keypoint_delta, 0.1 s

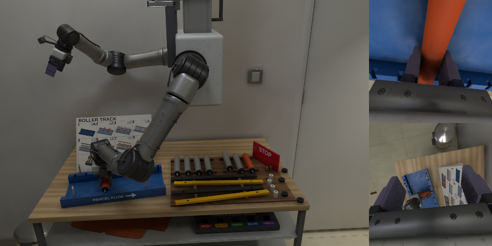R -590 270 1339, -50 87 -2, -3 0 100, 94. L -379 756 1172, 0 100 0, 99 0 17, 30. Base. Camera 810, -1 37 93, 100 3 0

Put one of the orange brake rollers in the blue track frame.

R500500500 L500512500495500499506500501 B500500500
